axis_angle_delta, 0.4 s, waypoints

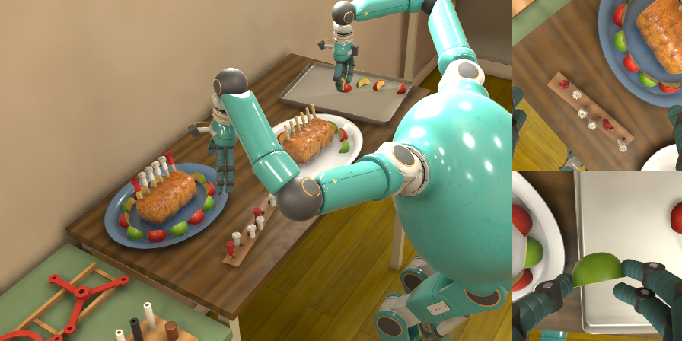R 468 -241 967, -1 -1 -100, 15 -99 0, 38, tips 0 -29 145, 12 30 147, -12 23 145. L 438 450 1090, 18 11 -98, 75 -66 7, 126, tips 0 75 145, 12 -74 147, -12 -74 147. Base. Camera -394 1415 2048, 47 -64 -61, -83 -56 -6

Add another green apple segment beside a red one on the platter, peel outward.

right position: 5.7 13.8 0.1; rotation: -0.01 -0.21 -0.98 1.1; gripper: 2.3; thumb: 0.0 0.7 -0.2; index: 0.0 -0.8 -0.2; middle: 0.0 0.0 0.0
base: 0.0 0.0 0.0
